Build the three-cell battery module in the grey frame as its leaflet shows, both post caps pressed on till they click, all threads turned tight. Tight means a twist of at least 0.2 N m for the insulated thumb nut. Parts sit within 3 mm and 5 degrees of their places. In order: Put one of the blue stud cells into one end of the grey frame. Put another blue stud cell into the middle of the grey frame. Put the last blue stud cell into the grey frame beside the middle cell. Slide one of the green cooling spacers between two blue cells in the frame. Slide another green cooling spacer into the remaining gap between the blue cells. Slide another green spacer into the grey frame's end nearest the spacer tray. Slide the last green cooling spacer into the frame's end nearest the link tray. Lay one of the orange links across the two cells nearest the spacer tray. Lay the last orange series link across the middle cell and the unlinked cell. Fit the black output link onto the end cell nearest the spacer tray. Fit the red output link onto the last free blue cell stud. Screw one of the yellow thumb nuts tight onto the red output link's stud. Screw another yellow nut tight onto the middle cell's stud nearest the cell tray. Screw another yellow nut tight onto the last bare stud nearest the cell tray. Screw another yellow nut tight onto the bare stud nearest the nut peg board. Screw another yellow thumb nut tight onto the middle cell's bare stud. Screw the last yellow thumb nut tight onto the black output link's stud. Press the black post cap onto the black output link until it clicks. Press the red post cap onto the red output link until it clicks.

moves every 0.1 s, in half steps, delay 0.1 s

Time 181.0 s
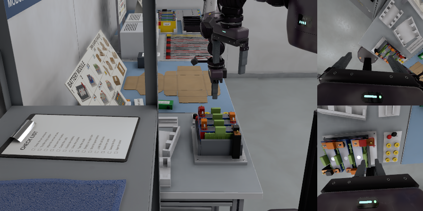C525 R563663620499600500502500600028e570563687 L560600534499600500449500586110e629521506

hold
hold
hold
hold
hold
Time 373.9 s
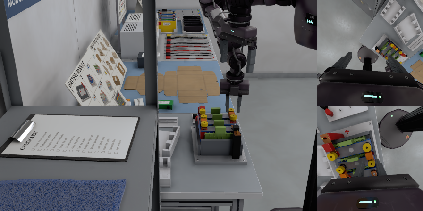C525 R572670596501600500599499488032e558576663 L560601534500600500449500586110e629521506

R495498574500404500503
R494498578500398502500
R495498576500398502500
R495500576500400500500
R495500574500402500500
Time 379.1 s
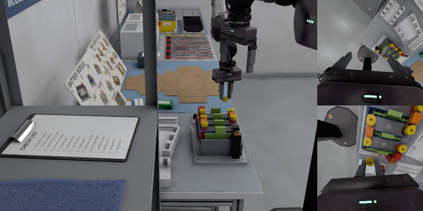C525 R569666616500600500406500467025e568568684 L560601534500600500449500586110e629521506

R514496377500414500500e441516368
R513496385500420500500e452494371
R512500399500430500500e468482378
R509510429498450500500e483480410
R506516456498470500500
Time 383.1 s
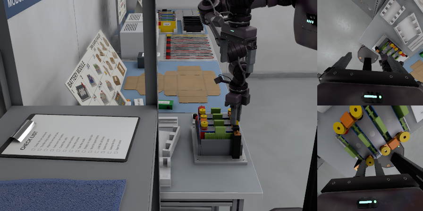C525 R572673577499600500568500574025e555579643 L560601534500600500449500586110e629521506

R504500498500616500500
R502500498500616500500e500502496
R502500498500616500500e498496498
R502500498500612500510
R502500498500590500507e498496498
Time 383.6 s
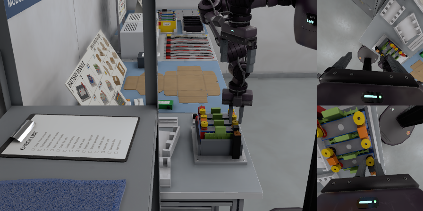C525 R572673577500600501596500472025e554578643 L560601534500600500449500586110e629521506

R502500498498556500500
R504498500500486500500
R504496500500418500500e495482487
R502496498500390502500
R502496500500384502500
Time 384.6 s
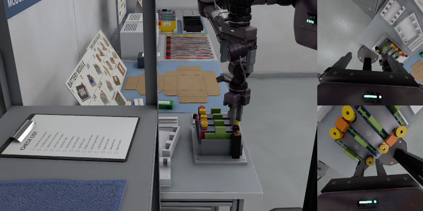C525 R572673577500600500562500578032e553571640 L560601534500600500449500586110e629521506

R502498500500384500500
R502500500500386500500
R502500500500386500500e498476482
R502498500500384500500
R502496500500384500500
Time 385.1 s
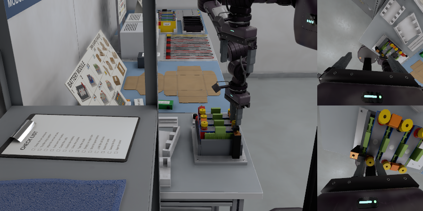C525 R572673577500600500457500590032e552565637 L560601534500600500449500586110e629521506

R504498500500386500500e498470480
R504498498498384500500e500480484 Le496504504
R502498498500384500500e498500500
R504500500500386500500e500506502
R502500502500386500500e500504500 Le496504504
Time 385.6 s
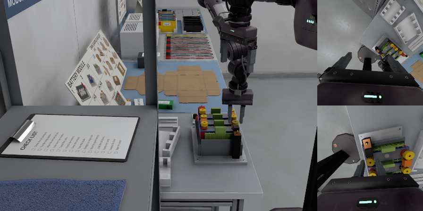C525 R572673577500600500400500501032e552560633 L560601534500600500449500586110e629521506

R502498500500384500500e498498498
R502498500500384500500e498498498
R504500500500388500483
R504500500500410500500
R502498498500436500500
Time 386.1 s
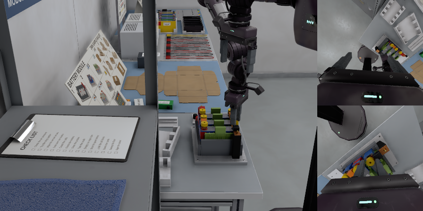C525 R572673577500600500451500413032e552559633 L560601534500600500449500586110e629522506

R502498500500466500500
hold
hold
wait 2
R502498500500548500500
R502498500500598500500
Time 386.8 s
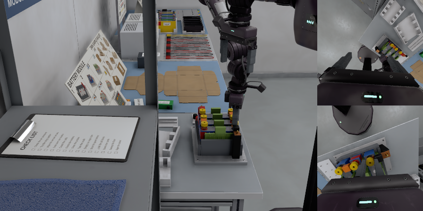C525 R572673577500600500466500406024e552558632 L560601534500600500449500586110e629522506

R502498500500614500500
R502498500500616500500
R502498500500616500500
R504498500500616500500
R504498500500614500500e503522508
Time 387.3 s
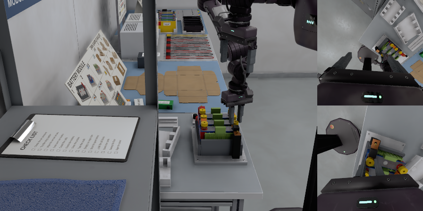C525 R572673577500600499401500487024e552567638 L560601534500600500449500586110e629522506

R504498500500614500500
R504498500500616500500
R504498500500616500500
R504498498500614500500
R504498498500614500500e504520504
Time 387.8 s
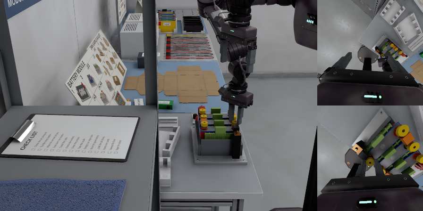C525 R572673577500600500436500577024e553572641 L560601534500600500449500586110e629521506

R504498498500616500500
R504498498500616500500
R504498498500616500500e503516506
R504498498500616500500
R504498498500614500500e502508502
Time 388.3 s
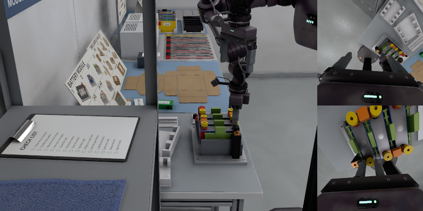C525 R572673577500600500550500587024e555579643 L560601534500600500449500586110e629521506

R504498498498614500500e500498498
R504498498500616500500
R504498498500616500500e498498496
R504498498500614500500
R504498498500612500510e502506500
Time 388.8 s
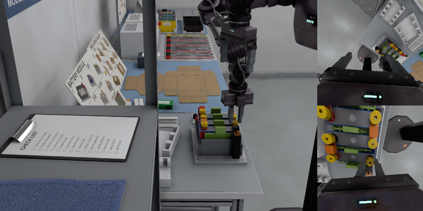C525 R572673577500600500600500505024e555579643 L560601534500600500449500586110e629521506

R504498498500592500508e498494496
R504498498500556500500
R502496498500484500500e497490494
R502496498500418500500
R502496498500390500500e493476487
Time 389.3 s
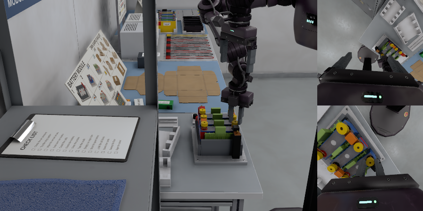C525 R572673577500600500587500450032e554578643 L560601534500600500449500586110e629521506

R504498500500384500500
R502498500500384500500
R502498502500386500500e495478487
R502498500500386500500
R504498500500384500500
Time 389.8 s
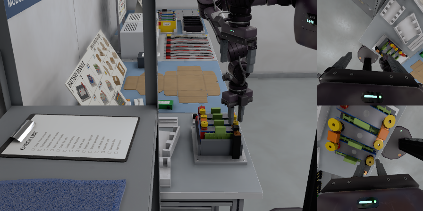C525 R572673577500600500584500554032e553572640 L560601534500600500449500586110e629521506

R504500500498386500500
R502498500498384500500
R502498500500384500500
R502498500500386502500
R502498498500386500500e498472478
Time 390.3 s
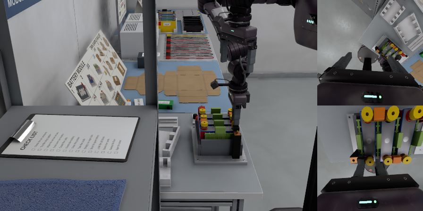C525 R572673577500600500478500598032e552565637 L560601534500600500449500586110e629521506

R502498498500384500500
R502498500500384500500
R504498500500386500500
R504498500500386500500e498498498
R504498500500384500500
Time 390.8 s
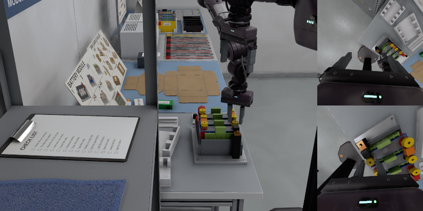C525 R572673577500600500403500524032e552560633 L560601534500600500449500586110e629522506

R502500500500384500500e500506502 Le494504503
R502498500500386500500e500506504
R502500502500386500500e500504502 Le494504503
R502500498500388500483
R504500498500408500500
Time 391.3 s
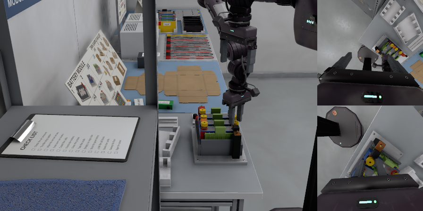C525 R572673577500600500428500431032e552560634 L560601534500600500449500586110e629522506

R504498500500436500500
R502498500500466500500
R502498500
hold
hold
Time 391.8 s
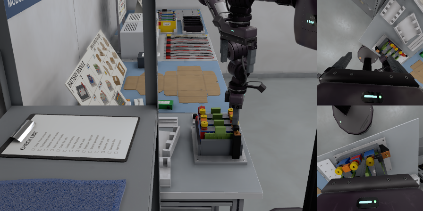C525 R572673577500600500472500404025e552557632 L560601534500600500449500586110e629522506

hold
hold
R502498500500550500500
R502498500500598500500
R502498500500614500500
R502498500500616500500
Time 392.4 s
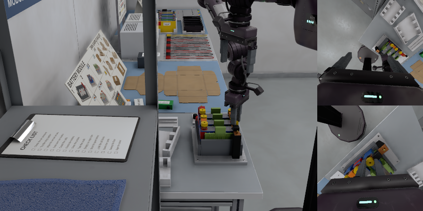C525 R572673577500600500430500428025e552560634 L560601534500600500449500586110e629522506

R502498500500616500500
R502498500500616500500e503524510
R504498500500614500500
R504498500500614500500
R504498500500616500500
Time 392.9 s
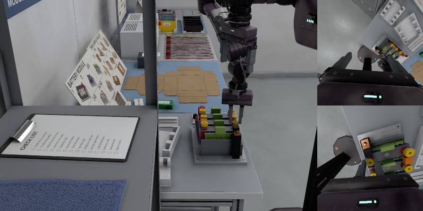C525 R572673577500600499409500541025e552569640 L560601534500600500449500586110e629522506

R504498500500616500500e503522506
R504498500500614500500
R504498500500614500500
R504498500500616500500
R504498498500616500500e504518502
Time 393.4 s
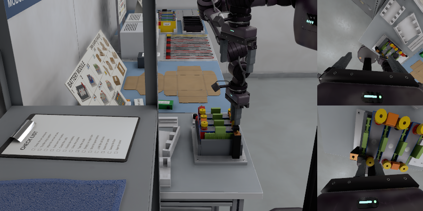C525 R572673577499600500485500599025e553574642 L560601534500600500449500586110e629522506

R504498498500616500500
R504498498500616500500
R504498498500614500500e502508500
R504498498500614500500e498496496
R504498498500616500500e500500498
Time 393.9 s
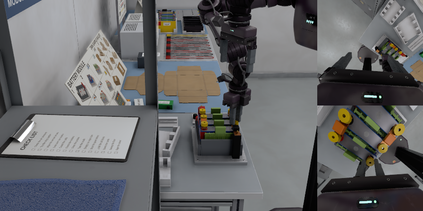C525 R572673578499600500582500557025e555579644 L560601534500600500449500586110e629522506

R504498498500616500500e498496496
R504498498498614500500
R504498498500610500510e500502500
R504498498500592500507
R504498498500558500500
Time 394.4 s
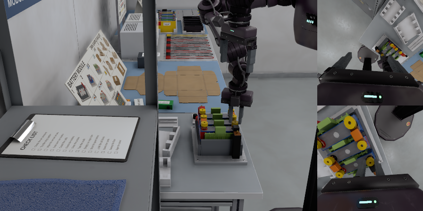C525 R572673578500600501586500449025e555579643 L560601534500600500449500586110e629522506

R502496498500486500500
R502496498498418500500e495482491
R504496498498388500500
R502498500500384500500
R502500500500384500500e496480483
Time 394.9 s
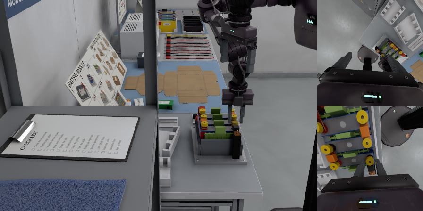C525 R572673577500600500600500501032e554577643 L560601534500600500449500586110e629522506

R502498500500384502500
R502498500500384502500
R504498500500386500500e496476483
R504498500500386500500
R502498500500384500500
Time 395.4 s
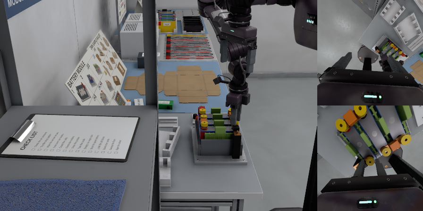C525 R572673577500600500543500590032e553571640 L560601534500600500449500586110e629522506

R502498500500384500500
R502498498500386500500e498476482
R502498500500386500500
R502498500500384500500e498472484
R504500500500384500500
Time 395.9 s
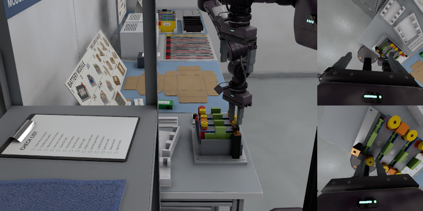C525 R572673577500600500438500579032e552564636 L560601534500600500449500586110e629522506

R504498500500386500500
R502498500500386500500e499490494
R502498498500386500500e498502502
R504498500500384500500e498500500
R502498500500384500500e500502502
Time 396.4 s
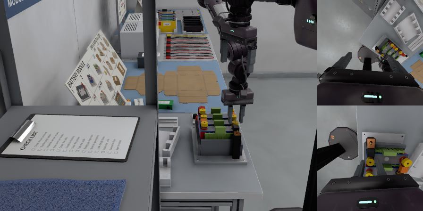C525 R572673577500600500402500479032e552560633 L560601534500600500449500586110e629522506

R502500500500384500500
R504500500500390500483e500504498 Le493504505
R502498498500410500500
R502500500500436500500
R502498500500466500500
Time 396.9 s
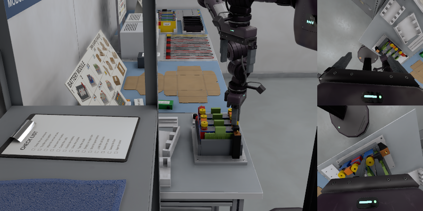C525 R572673577500600500467500406025e552559633 L560601534500600500449500586110e629522506

hold
hold
R502498500500500500500
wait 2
R502498500500550500500
R502498498500600500500
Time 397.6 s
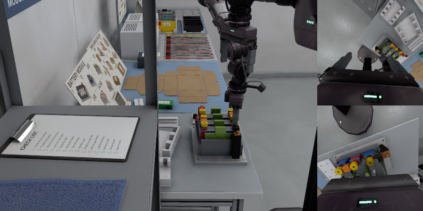C525 R572673577500600500457500410025e552560634 L560601534500600500449500586110e629522506

R502498500500614500500
R502498500500614500500
R502498500502614500500
R504498500502614500500
R504498500500616500500
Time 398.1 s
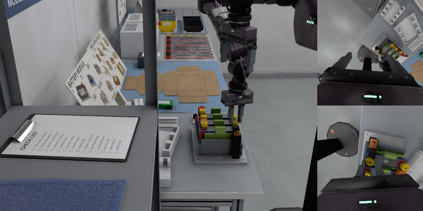C525 R572673577500600500401500487025e552566638 L560601534500600500449500586110e629522506

R504498500500616500500
R504498500500614500500e503518508
R504498500500614500500
R504498498500616500500
R504498498500616500500
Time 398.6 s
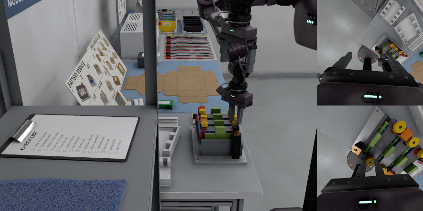C525 R572673577500600500444500583025e553573641 L560601534500600500449500586110e629522506

R504498498500614500500
R504498498500614500500e504516502
R504498498500616500500
R504498498500616500500e502506498
R504498498500614500500e498496496
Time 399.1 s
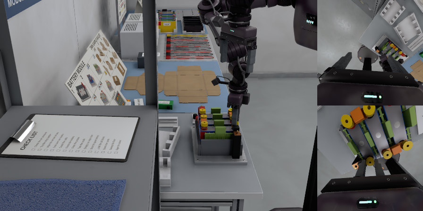C525 R572673577500600500559500581025e555579644 L560601534500600500449500586110e629522506

R504498498500614500500e500502496
R504498498500616500500e500502496
R504498498500616500500e500502498
R504498498500616500500e498496496
R504498498500610500510e498498496
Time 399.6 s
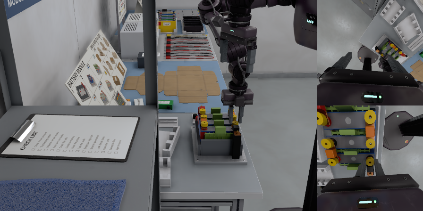C525 R572673577500600500598500482025e555578643 L560601534500600500449500586110e629522506

R504498498500590500507
R504498498500556500500
R504498498500486500500
R502496500500418500500e495482491
R502496500500388500500
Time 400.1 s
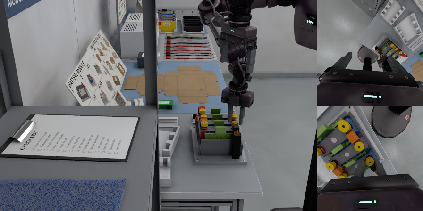C525 R572673577500600500595500468032e554578643 L560601534500600500449500586110e629522506

R502498500500384500500
R502500500500386500500e495480485
R502498500500384500500
R502498500500384500500
R504498500500384500500e495476485
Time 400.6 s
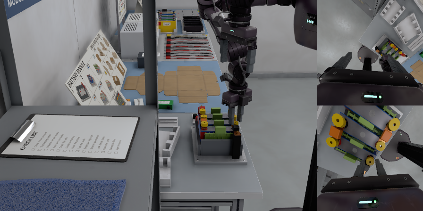C525 R572673577500600501570500572032e553572641 L560601534500600500449500586110e629522506

R504498498498386500500
R502498498498386500500
R502498500500386500500e495472485
R502498500500384500500
R502498500500384502500
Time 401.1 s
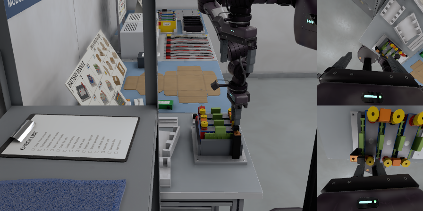C525 R572673577500600500467500594032e552565637 L560601534500600500449500586110e629522506

R504498500500386500500
R502498500500386500500e500470478
R502498500500384500500e499480486
R502498498500384500500
R504498500500386500500e498498498
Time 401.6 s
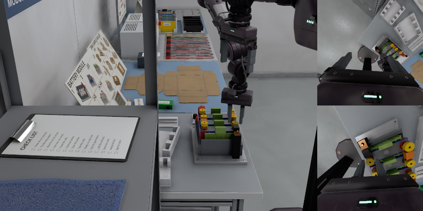C525 R572673577500600500403500523032e552560634 L560601534500600500449500586110e629522506

R504498500500386500500e500502500 Le494502503
R504500500500384500500e500508502 Le494502503
R502500500500384500500
R502502500500390500483e498502500
R502500498500410500500
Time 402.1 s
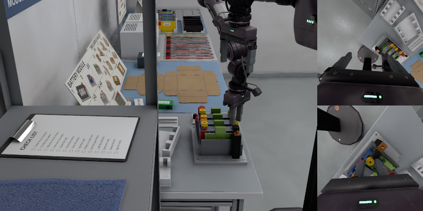C525 R572673577500600500436500423032e552559633 L560601534500600500449500586110e629522506

R502498500500436500500
R502498500500466500500
hold
R502498500500498500500
hold
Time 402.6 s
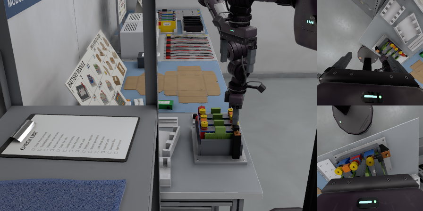C525 R572673577500600500472500404024e552558632 L560601534500600500449500586110e629522506

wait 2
R502498500500550500500
R504498498500598500500
R504498498500610500500
R504498498500612500500
R504498498500614500500
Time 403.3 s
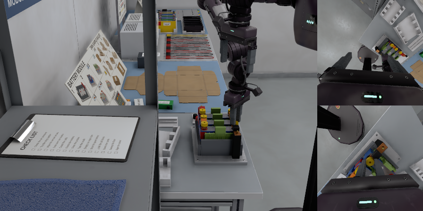C525 R572673577500600500424500436024e552563636 L560601534500600500449500586110e629522506

R504498498500614500500
R504498498500612500500
R504498498500612500500
R504498498500612500500
R504498498500612500500e503518506
